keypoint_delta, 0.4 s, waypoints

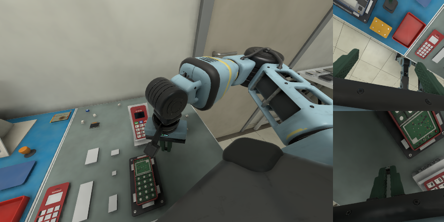R -1 351 194, 0 100 0, -99 0 13, 9. L -454 193 -69, 0 100 0, 82 0 57, 110. Base. Head -35 43. Camera 406, 0 68 73, 100 0 0

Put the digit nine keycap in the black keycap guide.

R483501460491500488509500508 L500500500 B500500500
